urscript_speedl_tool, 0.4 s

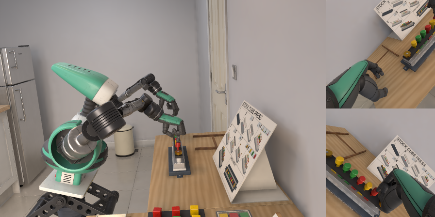R 33 416 1292, 16 99 0, 98 -16 13, 0, tips 21 44 80, 18 48 125, 6 44 74, -10 40 66, -22 38 59. L 2 391 1645, 0 100 0, -96 0 27, 36, tips 15 -21 124, 23 -72 125, 6 -72 125, -10 -40 66, -21 -39 60. Base. Camera 544, -1 21 98, 100 7 0

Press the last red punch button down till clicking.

speedl(in_tool([-0.001, 0.005, -0.036, 0.00, 0.00, 0.00]), a=5) # right
rq_move(255) # right
set_thumb([0.000, 0.000, 0.000]) # right
set_index([-0.003, 0.002, 0.000]) # right
set_middle([0.000, 0.000, 0.000]) # right
set_ring([0.000, 0.000, 0.000]) # right
set_little([0.000, 0.000, 0.000]) # right
speedl(in_tool([0.000, 0.000, 0.000, 0.00, 0.00, 0.00]), a=5) # left
rq_move(160) # left
set_thumb([0.000, 0.000, 0.000]) # left
set_index([0.000, 0.000, 0.000]) # left
set_middle([0.000, 0.000, 0.000]) # left
set_ring([0.000, 0.000, 0.000]) # left
set_little([0.000, 0.000, 0.000]) # left
set_base([0.000, 0.000, 0.000])
